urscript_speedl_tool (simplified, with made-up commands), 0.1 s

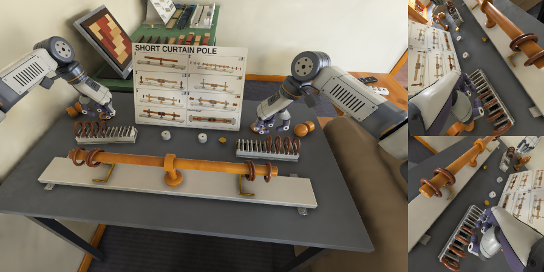R 220 455 448, 30 95 -4, -95 30 9, 9, tips 18 30 106, 18 65 108, 7 43 74, -10 40 66, -21 39 59. L -364 454 521, -30 95 -1, -95 -30 -2, 9, tips 17 -30 106, 18 -64 108, 6 -44 74, -10 -40 66, -21 -39 60. Base. Camera 559, 0 73 69, 100 0 0

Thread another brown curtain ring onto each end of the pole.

right: speedl(in_tool([0.007, 0.005, 0.008, 0.00, 0.00, 0.00]), a=5)
right: rq_move(231)
right: set_thumb([0.000, 0.000, 0.000])
right: set_index([0.000, 0.000, 0.000])
right: set_middle([0.000, 0.000, 0.000])
right: set_ring([0.000, 0.000, 0.000])
right: set_little([0.000, 0.000, 0.000])
left: speedl(in_tool([0.000, 0.000, 0.000, 0.00, 0.00, 0.00]), a=5)
left: rq_move(230)
left: set_thumb([0.000, 0.000, 0.000])
left: set_index([0.000, 0.000, 0.000])
left: set_middle([0.000, 0.000, 0.000])
left: set_ring([0.000, 0.000, 0.000])
left: set_little([0.000, 0.000, 0.000])
set_base([0.000, 0.000, 0.00])
